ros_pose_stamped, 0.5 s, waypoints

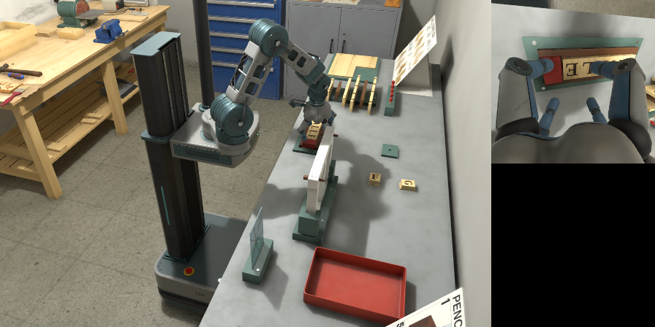R 388 202 869, 1 29 -96, 69 69 21, 92, tips 0 -58 158, 53 0 157, 0 53 157, -54 0 157. Base. Camera 608 -1211 1758, -28 75 -60, 94 33 -3
pose: {position: {x: 0.3879, y: 0.2017, z: 0.8688}, orientation: {x: -0.368, y: -0.918, z: -0.137, w: 0.050}}
gripper: {position: 0.0923}
thumb: {thumb_x: 0.0000, thumb_y: -0.0582, thumb_z: 0.1577}
index: {index_x: 0.0530, index_y: 0.0000, index_z: 0.1569}
middle: {middle_x: 0.0000, middle_y: 0.0531, middle_z: 0.1572}
ring: {ring_x: -0.0540, ring_y: 0.0000, ring_z: 0.1574}
base: {forward: 0.0000, left: 0.0000, turn_left: 0.000}

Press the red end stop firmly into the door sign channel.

pose: {position: {x: 0.4043, y: 0.2046, z: 0.8573}, orientation: {x: -0.371, y: -0.916, z: -0.141, w: 0.051}}
gripper: {position: 0.0885}
thumb: {thumb_x: 0.0000, thumb_y: -0.0537, thumb_z: 0.1569}
index: {index_x: 0.0540, index_y: 0.0000, index_z: 0.1579}
middle: {middle_x: 0.0000, middle_y: 0.0533, middle_z: 0.1571}
ring: {ring_x: -0.0541, ring_y: 0.0000, ring_z: 0.1574}
base: {forward: 0.0002, left: 0.0000, turn_left: 0.000}
